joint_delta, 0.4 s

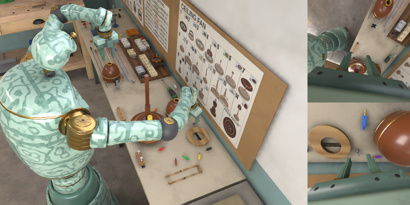R joints 84 27 -89 62 92 -76 59, 660 -217 62, 30 1 -95, -3 100 0, 45. L joints 124 43 -90 114 157 -123 24, 402 176 342, -1 2 -100, 100 -3 -1, 42. Torso joints 314. Base. Camera -77 -864 1103, 42 58 -70, 80 -59 -1

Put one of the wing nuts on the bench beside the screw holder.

R501497501495502499498500 B500500500
